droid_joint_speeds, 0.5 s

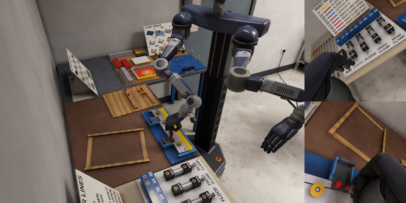R joints -18 63 -91 53 35 -90 119, 501 78 80, -1 0 -100, 78 -63 -1, 0, tips 21 44 80, 17 48 125, 7 44 75, -10 40 67, -22 39 60. L joints 26 87 90 72 -54 -107 -116, 401 560 273, 0 0 -100, -92 38 0, 96, tips 15 12 123, 21 -106 124, 4 -106 125, -13 -107 122, -28 -104 102. Torso joints 734. Base. Camera 1257 632 1014, -58 -55 -60, -68 73 -1

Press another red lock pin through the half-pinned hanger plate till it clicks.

[-0.01, -0.02, 0.00, -0.04, -0.01, 0.03, 0.00, 1.00, 0.000, 0.000, 0.000, 0.000, 0.000, 0.000, 0.000, 0.000, 0.000, 0.000, 0.000, 0.000, 0.000, 0.000, 0.000, 0.00, 0.00, 0.00, 0.00, 0.00, 0.00, 0.00, 0.00, 0.000, 0.000, 0.000, 0.000, 0.000, 0.000, 0.000, 0.000, 0.000, 0.000, 0.000, 0.000, 0.000, 0.000, 0.000, 0.000, 0.000, 0.000, 0.000]
